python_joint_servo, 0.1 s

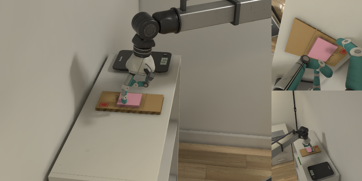R joints 13 181 181 -4 -84 32, 853 -206 52, 9 -8 -99, 70 -70 12, 89, tips 0 26 98, 56 32 147, -57 33 146. Torso joints 866. Camera 1596 877 842, -48 -71 -51, -82 57 -2
arm.servo_j([0.233, 0.181, 0.181, -0.061, -1.462, 0.560])
arm.gripper.move(0.089)
arm.move_thumb(0.000, 0.026, 0.098)
arm.move_index(0.056, 0.032, 0.147)
arm.move_middle(-0.057, 0.033, 0.146)
torso.move(0.866)

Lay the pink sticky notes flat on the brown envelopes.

arm.servo_j([0.233, 0.181, 0.181, -0.060, -1.462, 0.560])
arm.move_thumb(0.000, 0.027, 0.098)
arm.move_index(0.056, 0.032, 0.146)
arm.move_middle(-0.057, 0.032, 0.146)
torso.move(0.894)
